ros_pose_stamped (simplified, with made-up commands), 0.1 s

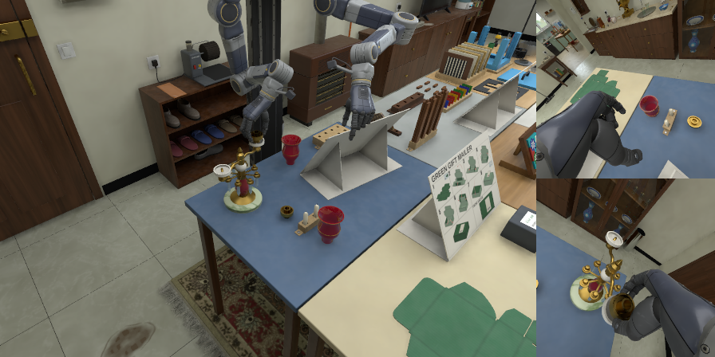R 355 -191 245, 0 0 -100, 24 -97 0, 42, tips 16 19 124, 23 76 126, 5 75 125, -10 43 56, -22 41 51. L 575 51 343, -4 -17 -98, -97 25 0, 48, tips 15 -4 124, 15 -89 125, 6 -44 74, -10 -40 66, -21 -40 59. Base. Camera 1410 -500 917, -74 25 -63, 32 95 0
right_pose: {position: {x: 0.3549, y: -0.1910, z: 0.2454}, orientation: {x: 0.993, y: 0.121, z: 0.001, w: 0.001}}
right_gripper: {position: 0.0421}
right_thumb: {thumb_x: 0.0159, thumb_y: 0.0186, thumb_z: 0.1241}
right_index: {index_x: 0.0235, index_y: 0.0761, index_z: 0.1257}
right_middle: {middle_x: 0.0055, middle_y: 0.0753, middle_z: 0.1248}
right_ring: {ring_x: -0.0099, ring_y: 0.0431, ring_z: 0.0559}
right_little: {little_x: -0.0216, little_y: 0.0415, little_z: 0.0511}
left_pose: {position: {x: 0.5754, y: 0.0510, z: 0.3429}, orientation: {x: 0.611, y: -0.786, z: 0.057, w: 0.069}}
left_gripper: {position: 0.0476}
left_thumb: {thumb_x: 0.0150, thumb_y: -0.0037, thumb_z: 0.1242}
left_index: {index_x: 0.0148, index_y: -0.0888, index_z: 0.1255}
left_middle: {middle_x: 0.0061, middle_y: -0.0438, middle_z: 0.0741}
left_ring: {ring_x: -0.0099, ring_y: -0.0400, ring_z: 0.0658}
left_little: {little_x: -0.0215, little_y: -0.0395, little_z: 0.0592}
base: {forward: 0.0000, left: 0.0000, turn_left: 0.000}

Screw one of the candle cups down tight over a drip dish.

right_pose: {position: {x: 0.3549, y: -0.1913, z: 0.2438}, orientation: {x: 0.993, y: 0.120, z: 0.001, w: 0.001}}
right_gripper: {position: 0.0271}
right_thumb: {thumb_x: 0.0158, thumb_y: 0.0276, thumb_z: 0.1231}
right_index: {index_x: 0.0235, index_y: 0.0701, index_z: 0.1247}
right_middle: {middle_x: 0.0055, middle_y: 0.0713, middle_z: 0.1238}
right_ring: {ring_x: -0.0101, ring_y: 0.0434, ring_z: 0.0556}
right_little: {little_x: -0.0209, little_y: 0.0407, little_z: 0.0520}
left_pose: {position: {x: 0.5754, y: 0.0510, z: 0.3430}, orientation: {x: 0.611, y: -0.786, z: 0.057, w: 0.070}}
left_gripper: {position: 0.0481}
left_thumb: {thumb_x: 0.0150, thumb_y: -0.0034, thumb_z: 0.1242}
left_index: {index_x: 0.0148, index_y: -0.0894, index_z: 0.1255}
left_middle: {middle_x: 0.0061, middle_y: -0.0437, middle_z: 0.0733}
left_ring: {ring_x: -0.0099, ring_y: -0.0400, ring_z: 0.0652}
left_little: {little_x: -0.0212, little_y: -0.0395, little_z: 0.0590}
base: {forward: 0.0000, left: -0.0001, turn_left: 0.000}
